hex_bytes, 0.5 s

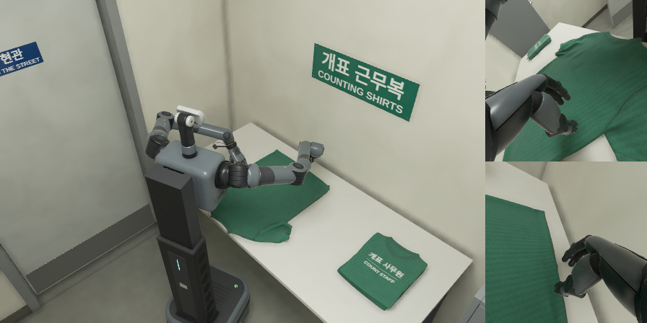R 327 1576 1778, -2 100 -1, 0 1 100, 45, tips 16 16 124, 26 77 125, 6 77 125, -15 77 121. L -90 1569 1739, 0 100 1, -65 -1 76, 45, tips 17 -16 123, 26 -77 125, 6 -77 124, -15 -78 121. Base. Camera 1668, -2 65 76, 100 4 0

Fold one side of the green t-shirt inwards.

80180980680080080087C8008008008008008008008008008008008007FD80880380080080088F800800800800800800800800800800800800800800B72
